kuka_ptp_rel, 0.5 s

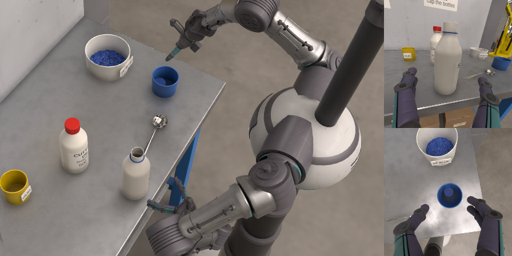R joints 127 -10 -15 97 -112 16 -148, 433 -210 183, 42 -3 -91, -7 -100 0, 54, tips 0 -33 96, 8 32 97, -8 32 97. L joints 62 48 31 122 113 -99 -140, 255 171 110, 97 -25 -7, -25 -97 0, 83, tips 0 49 96, 8 -49 97, -8 -49 97. Torso joints 479. Camera 32 814 1335, 17 -57 -81, -89 -44 13

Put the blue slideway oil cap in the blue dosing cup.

R: PTP_REL {A1 2.25, A2 -0.91, A3 -0.71, A4 1.56, A5 -0.88, A6 1.37, A7 1.07}
R: GRIP(59.4)
R: SET_thumb({thumb_x 0.0, thumb_y -2.6, thumb_z 0.0})
R: SET_index({index_x 0.0, index_y 2.6, index_z 0.0})
R: SET_middle({middle_x 0.0, middle_y 2.5, middle_z 0.0})
L: PTP_REL {A1 0.22, A2 0.18, A3 -0.10, A4 0.35, A5 -0.06, A6 0.03, A7 -0.16}
SET_torso({t1 -1.2})
